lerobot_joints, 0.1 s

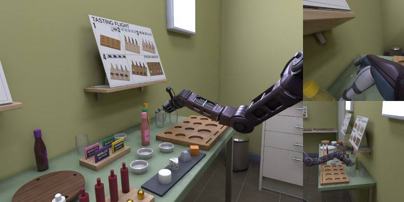R joints 29 36 8 75 -3 -53 102, 608 -536 946, 85 -2 -53, -3 -100 0, 60, tips 13 -11 103, 13 88 104, 5 37 67, -9 34 61, -18 32 58. Torso joints 654. Base. Camera 319 445 1178, 32 -93 -18, -95 -31 -4
{"j1.pos": 29.3, "j2.pos": 36.3, "j3.pos": 7.9, "j4.pos": 74.7, "j5.pos": -2.9, "j6.pos": -52.7, "j7.pos": 101.8, "grip.pos": 75, "thumb_x.pos": 12.7, "thumb_y.pos": -10.5, "thumb_z.pos": 103.2, "index_x.pos": 12.8, "index_y.pos": 87.8, "index_z.pos": 104.3, "middle_x.pos": 5.1, "middle_y.pos": 36.7, "middle_z.pos": 67.2, "ring_x.pos": -8.5, "ring_y.pos": 33.6, "ring_z.pos": 61.0, "little_x.pos": -17.8, "little_y.pos": 31.8, "little_z.pos": 57.7, "t1.pos": 654.4, "forward.pos": 0.0, "left.pos": 0.0, "turn_left.pos": 0.0}

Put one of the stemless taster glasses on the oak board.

{"j1.pos": 29.3, "j2.pos": 36.3, "j3.pos": 7.9, "j4.pos": 74.7, "j5.pos": -2.9, "j6.pos": -52.7, "j7.pos": 101.7, "grip.pos": 74, "thumb_x.pos": 12.5, "thumb_y.pos": -10.3, "thumb_z.pos": 103.3, "index_x.pos": 12.6, "index_y.pos": 89.1, "index_z.pos": 104.2, "middle_x.pos": 5.1, "middle_y.pos": 36.7, "middle_z.pos": 62.2, "ring_x.pos": -8.4, "ring_y.pos": 33.4, "ring_z.pos": 58.4, "little_x.pos": -18.2, "little_y.pos": 32.6, "little_z.pos": 50.7, "t1.pos": 654.4, "forward.pos": 0.0, "left.pos": 0.0, "turn_left.pos": 0.0}
